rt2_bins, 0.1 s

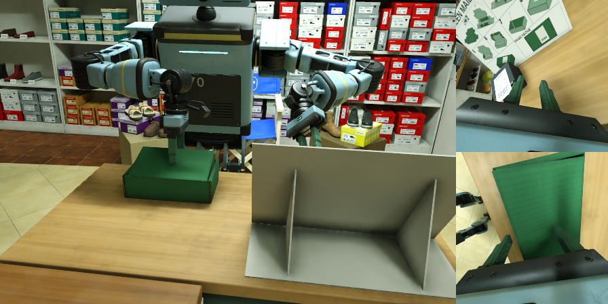R 490 -20 91, 10 0 -100, 100 2 10, 86. L 485 363 123, 83 16 -54, -32 -65 -69, 32. Base. Camera 1449 227 494, -92 -9 -37, -11 99 2

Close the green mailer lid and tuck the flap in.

0 127 128 123 128 128 128 57 126 149 127 150 131 118 180 128 128 128
